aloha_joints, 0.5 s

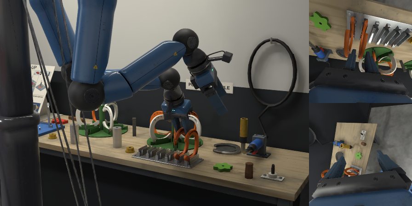R joints 14 -17 137 0 -85 -143, 418 -301 271, 55 -14 -83, -68 -66 -34, 94. L joints -47 13 79 -26 -82 68, 477 -66 124, 44 17 -88, -34 94 1, 28. Torso joints 845. Base. Camera -567 -1189 544, 62 76 -21, 77 -63 -1
[-0.818, 0.229, 1.385, -0.457, -1.429, 1.187, 0.30, 0.246, -0.300, 2.383, -0.004, -1.484, -2.499, 1.00, 0.845, 0.000, 0.000, 0.000]

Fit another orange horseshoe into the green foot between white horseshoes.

[-0.788, 0.256, 1.261, -0.460, -1.328, 1.197, 0.30, 0.246, -0.300, 2.383, -0.003, -1.484, -2.499, 1.00, 0.845, 0.000, 0.000, 0.000]
